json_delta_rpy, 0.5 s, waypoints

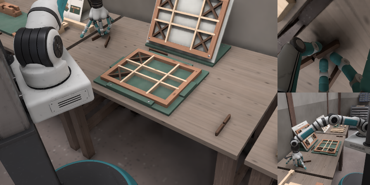R 463 586 23, 0 0 -100, 30 -95 0, 23, tips 0 -19 146, 113 -36 129, 12 16 146, -12 16 147, -112 -36 130. Base. Camera -15 -822 769, 33 70 -63, 87 -48 -8

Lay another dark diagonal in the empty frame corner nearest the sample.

{"arm": {"position": {"x": -0.3, "y": -0.8, "z": -2.2}, "grip": 0.09, "thumb": {"thumb_x": 0.0, "thumb_y": 4.0, "thumb_z": 0.0}, "index": {"index_x": -0.4, "index_y": -0.3, "index_z": 0.7}, "middle": {"middle_x": -3.0, "middle_y": -4.0, "middle_z": 0.0}, "ring": {"ring_x": 3.0, "ring_y": -5.0, "ring_z": 0.0}, "little": {"little_x": -1.0, "little_y": -1.0, "little_z": -1.0}}, "base": {"forward": 0.1, "left": 0.0, "turn_left": 0.0}}
